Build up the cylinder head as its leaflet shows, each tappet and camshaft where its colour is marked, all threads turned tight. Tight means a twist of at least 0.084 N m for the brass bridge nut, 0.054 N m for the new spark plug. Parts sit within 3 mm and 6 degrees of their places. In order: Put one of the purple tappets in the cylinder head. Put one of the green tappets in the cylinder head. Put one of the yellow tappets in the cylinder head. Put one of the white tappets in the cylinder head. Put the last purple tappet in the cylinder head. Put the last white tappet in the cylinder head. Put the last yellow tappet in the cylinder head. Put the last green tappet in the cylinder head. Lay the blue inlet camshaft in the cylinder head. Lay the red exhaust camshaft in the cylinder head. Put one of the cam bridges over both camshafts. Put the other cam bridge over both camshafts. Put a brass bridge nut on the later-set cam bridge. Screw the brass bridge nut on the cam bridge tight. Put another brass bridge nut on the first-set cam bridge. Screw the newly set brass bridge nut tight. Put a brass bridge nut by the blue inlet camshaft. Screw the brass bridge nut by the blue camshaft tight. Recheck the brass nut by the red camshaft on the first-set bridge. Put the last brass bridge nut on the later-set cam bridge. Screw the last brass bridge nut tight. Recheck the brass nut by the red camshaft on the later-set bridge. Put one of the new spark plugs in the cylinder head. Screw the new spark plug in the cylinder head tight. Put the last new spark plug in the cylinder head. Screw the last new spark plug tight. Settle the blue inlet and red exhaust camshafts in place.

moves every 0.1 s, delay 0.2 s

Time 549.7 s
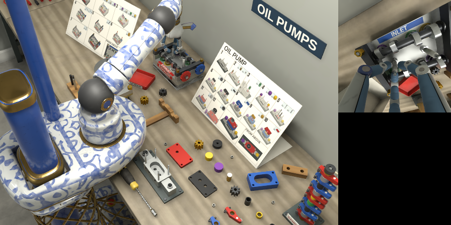C548 R507780597500600500466500406018t500483647i515508647m485509647e496688522

R500499499500501500500t500505500i496498500m504497500
Rt500505500m505497500
R500499500500501500500t500505500i495497500m505497500
R500500500500502500500t500501500i495497500m505497500
R500500499500504500500t500502499i498499499m502499499
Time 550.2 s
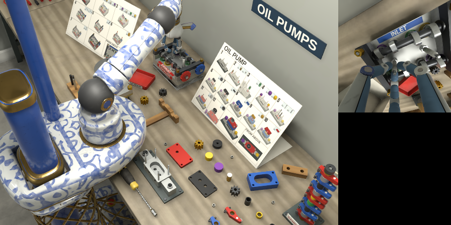C548 R507780597500600500465500406011t500486647i512507647m488506647e496688522

R500500499500513500500t500506496i493496495m507496495
R500501500500525500500t500512494i487493491m513493491
R500500500500539500500t500511495i488494493m512494493
R500499500500550500500i488494493m511493493
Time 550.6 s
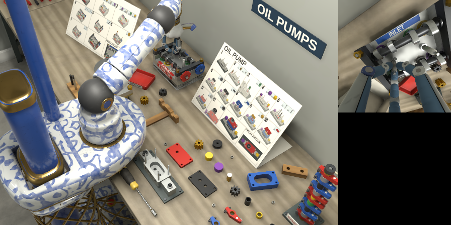C548 R507780597500600500456500410008t500487647i511506647m490505647e495688522

R500499499500554499500t500512494i486493492m513492492
R500499499500555499500t500513494i485492491m514491491
R500499499500556500500t500513493i484491490m515491490
R500499499500556500500
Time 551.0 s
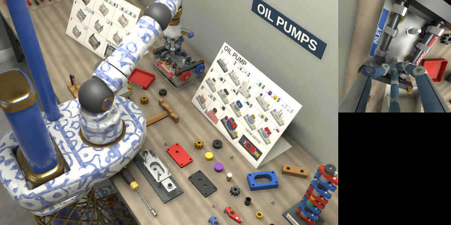C548 R507780597500600500408500460006t500488647i510506646m491505646e492685524

R500499499500556500500t500513493
R500499499500556500500
R500499499500556500500
R499499499500556500500
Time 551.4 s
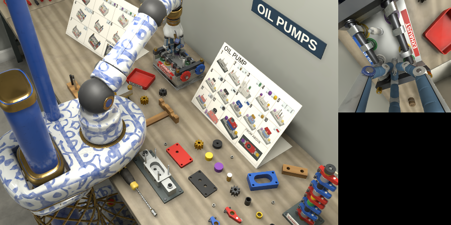C548 R508780597500600500410500543006t500489646i510506646m491505646e488683525

R499499499500556500500
R499499499500556500500
R499499499500555500500
R499499499500555500500
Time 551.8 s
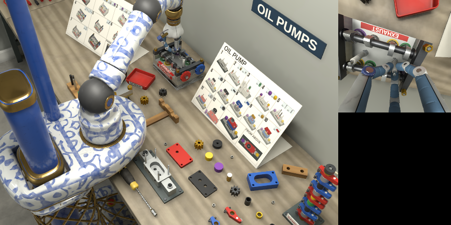C548 R508780597500600501475499597006t500489646i510506646m491505646e483682527

R499499499500556500500
R499499499500556500500
R499499499500556500500
R499499500500556500500
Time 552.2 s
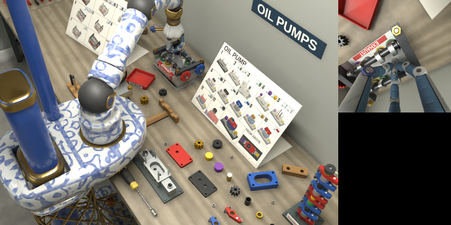C548 R508780597500600501556499583006t500489646i510506646m491505646e478681529

R499499500500556500500
R499499500500555500500
R499499500500555500500
R499499500500556500500
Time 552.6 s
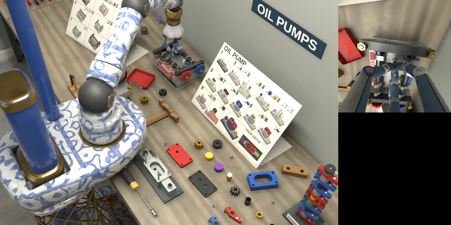C548 R508780597500600501599500511006t500489646i510506646m491505646e473681532

R500499500500556500500
R500499500500556500500i485490490m514489490
R500499500500556500500
R500499500499556500500
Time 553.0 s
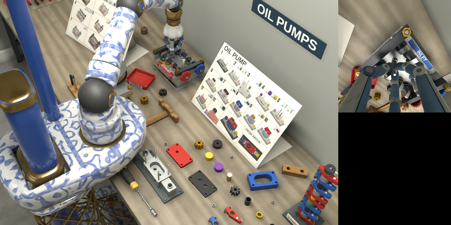C548 R508781597500600501573500432006t500489646i510506646m491505646e469682534

R500499500499555500500
R500500500500553499500
R500499500500542499500
R500499500500527500500
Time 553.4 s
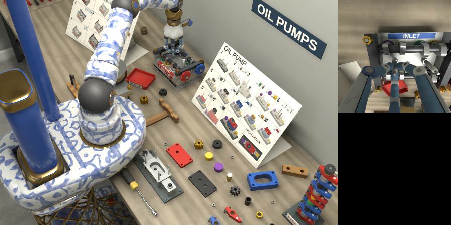C548 R508781597500600500497500400006t500489646i510506646m491505646e464684536

R500499500500513500500
Rt500509496i490493494m510492494
R500499499500501500500
hold
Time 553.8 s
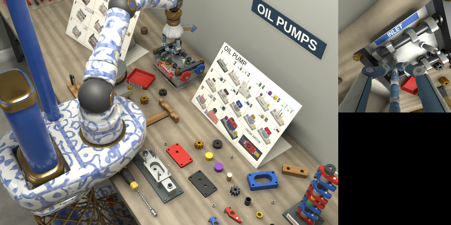C548 R508781597501600501453501412006t500489646i510506646m491505646e462685537

Rt500507496i492495495m508494495
R501500500500498500500t500503499i497498499m503498499
R501500500500496500500t500499500i500501500m500501500
R500499500500490500500i501501500m499501500
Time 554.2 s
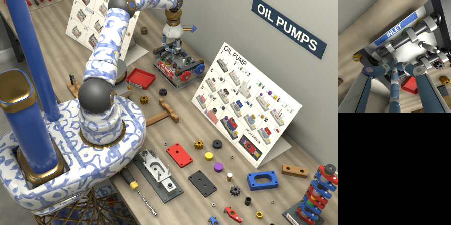C548 R508781597501600501452501412006t500488647i510506646m491505646e462685537

R500500500500481500500t500498499i502501499m499501499
R501500500500465500500t500498499i502501499m498501499
R500500500500451500500t500496500i504501500m497502500
R500499499500446500500i503501500m497502500
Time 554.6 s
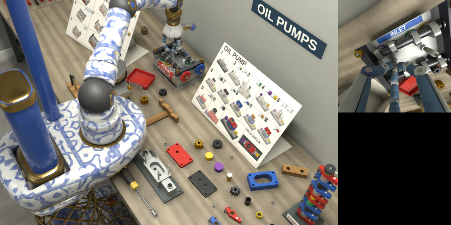C548 R508781597501600501468501405010t500487647i511507647m489506647e463685536

R500499499500445500500
R500500500500444500500
R500500500500444500500m499501500
R500499500500445501500
